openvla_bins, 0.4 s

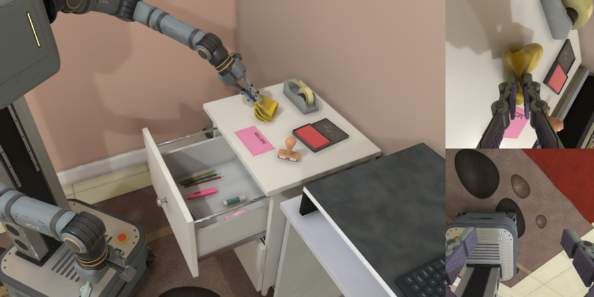R -278 339 921, 0 75 66, -41 61 -68, 106. L 109 -164 1263, 66 66 36, 71 -38 -59, 7. Camera 1048, 0 -75 -67

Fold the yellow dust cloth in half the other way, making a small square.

128 128 128 128 128 128 255 108 138 144 128 128 128 10
